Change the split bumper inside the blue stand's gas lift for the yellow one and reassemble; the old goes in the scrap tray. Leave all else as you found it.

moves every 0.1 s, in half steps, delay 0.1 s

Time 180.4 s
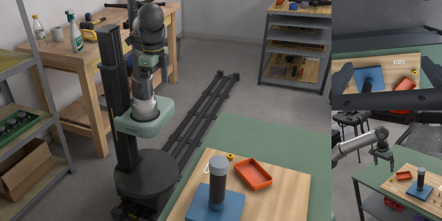C534 R486616457500600500545500589110e471599536

hold
B500495500
B500483500
B500471500
B500470500
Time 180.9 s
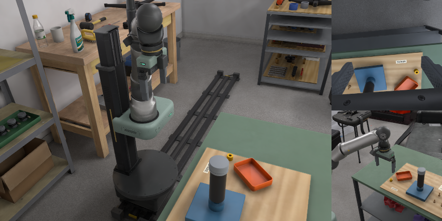C534 R484616453500600500545500589110e469599533

B500481500
hold
hold
hold
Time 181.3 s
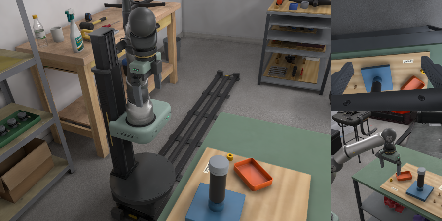C534 R480616447500600500545500589110e465599525

hold
hold
hold
R500498500
R500492500e500492500
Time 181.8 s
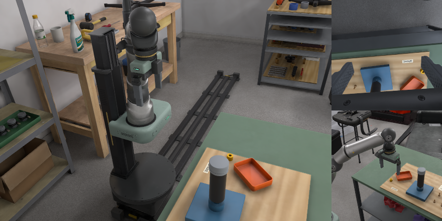C534 R481616447500600500545500589110e466599526

R500484500e500480500
R500474500e500472502
R500466500e500466500
R500460500e500462498
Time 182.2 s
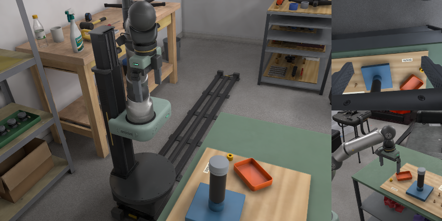C534 R481610447500600500545500589110e466594526

R500454500e501462494
R500450500e502464491
R500454500e501462496
R500458500e500460498
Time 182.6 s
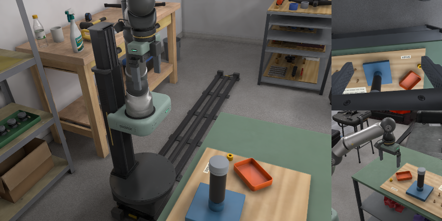C534 R481599447500600500545500589110e466585524

R500458500e500460500
R500462500e500458502
R500462500e500458502
R500458500e500460498
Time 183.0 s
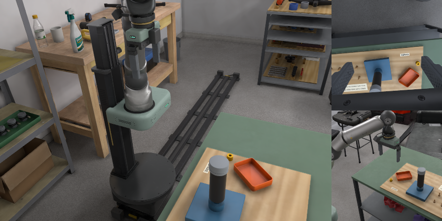C534 R481592447500600500545500589110e466579525

R500460500e500460500
R500462500e500460502
R500462500e500460502
R500460500e500460498
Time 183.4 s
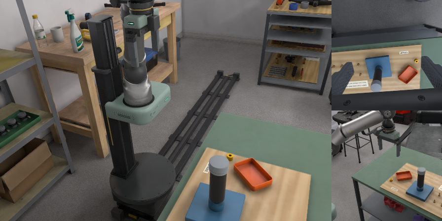C534 R481583447500600500545500589110e466570525

R500460500e500460500
R500462500e500460500
R500464500e499460502
R500460500e500462498
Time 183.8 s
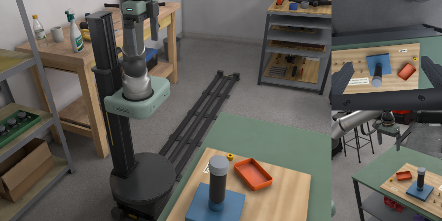C534 R481574447500600500545500589110e466561525

R500460500e500462500
R500460500e500460500
R500460500e500460500
R500464500e500460502
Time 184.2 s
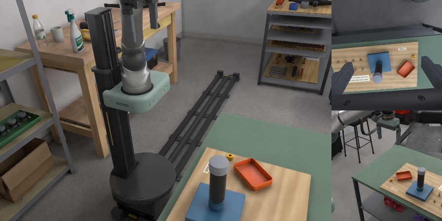C534 R481565447500600500545500589110e466552524

R500464498e500460502
R500460500e500458500
R500458500e500460498
R500460500e500460500
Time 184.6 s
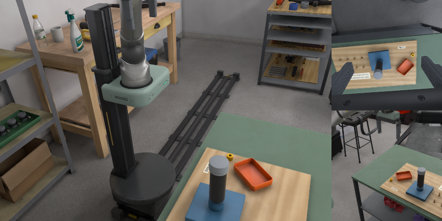C534 R481557447500600500545500589110e466543525

R500460500e500460500
R500460500e500460500
R500464500e499458504
R500472500e498454511
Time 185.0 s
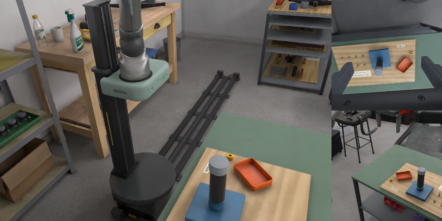C534 R480548447500600500545500589110e466535524

R500480500e498464509
R500488500e499482502
hold
hold
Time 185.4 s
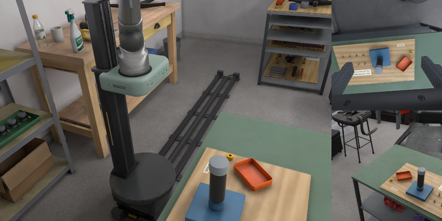C534 R481544447500600500545500589110e465527526

R509510494498508499468
R519528483495516497500
R532550472495520495500
R542570461495520495500
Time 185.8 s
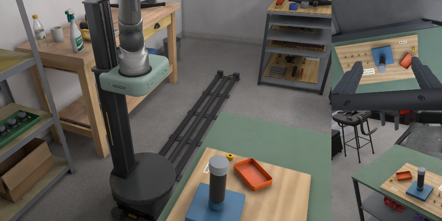C534 R483548445501600498552501585078e466527527

R547582454497520495500
R549584454495520495500
R549586456495520495500
R550586458495520495500
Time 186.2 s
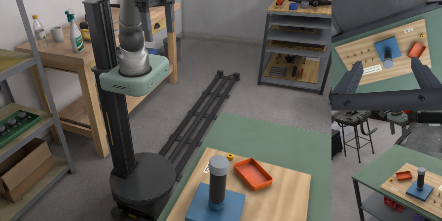C534 R494567435504600494565502576078e469529524

R549588454495520495500
R547588454495520495500
R547588456495520495500
R547588456495520495500
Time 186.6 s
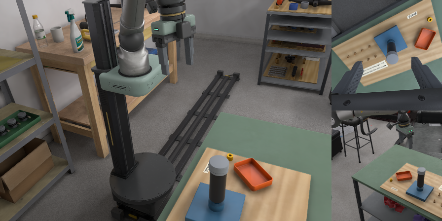C534 R504586425507599490576501565078e474534518

R548588458495518495500
R546588458493518496500
R544590459493520496500
R544590459495520495500
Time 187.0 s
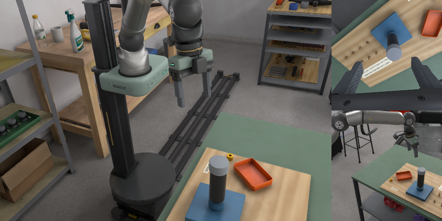C534 R515606416508599485585501553078e481542511

R543590457495520495500
R542592459495518497500
R540590462497510497500
R535584465
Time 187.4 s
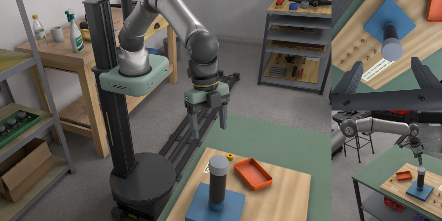C534 R524627407508598481592500540078e488553503

R525562476
R515540486498500500500
R507518494
hold
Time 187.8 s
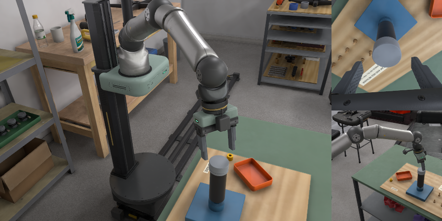C534 R529639402509598480592500540078e492565497

hold
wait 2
R501518496
R504536493
R503544493
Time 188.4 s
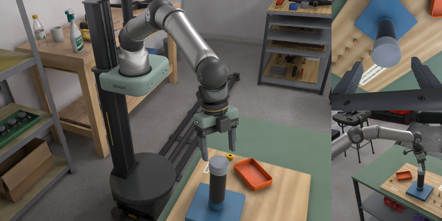C534 R529640401509598480592500540078e492566496

R501540498
R500534500
R500524500
R500512502
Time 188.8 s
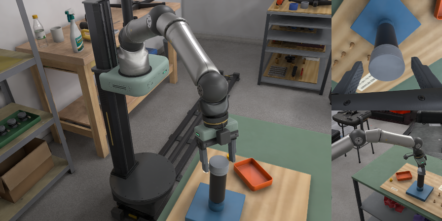C534 R529649401509598480592500540078e493570494

hold
R500502500
R500500498500500500468
hold
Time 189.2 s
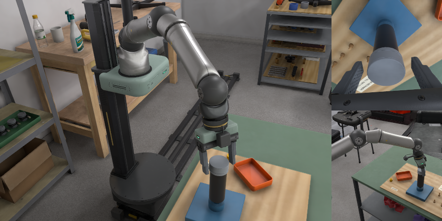C534 R530651401509598480592500540078e493571494

R500500500
hold
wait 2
R500494502
R500486502
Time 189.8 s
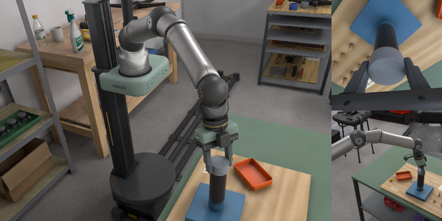C534 R529651401509598480592500540055e493571494

R500480500
R498476500
R500468500
R500458500
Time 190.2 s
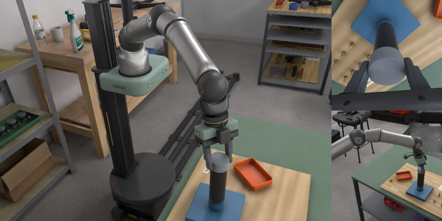C534 R529648401509598480592500540055e493570495

R500472500
R500492500
hold
R500500500
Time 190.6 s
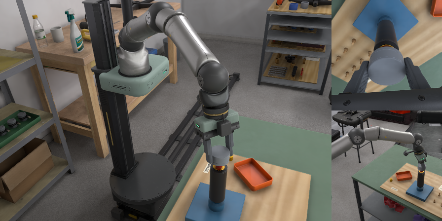C534 R529642401509598480592500540055e492568496

R500500500
R500492508
R501486522
R504490551
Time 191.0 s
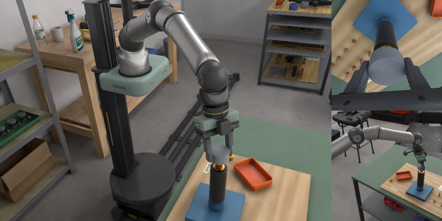C534 R529641402509598480592500540055e492567496

R503502575
R505516591
R505530593
R505544591
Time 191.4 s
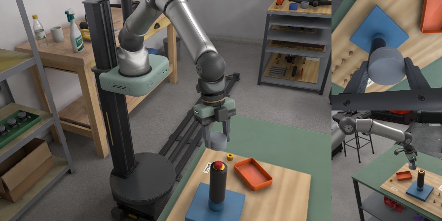C534 R531643419509597479592500540055e493552506

R504554587
R504562579
R504570571
R502578563
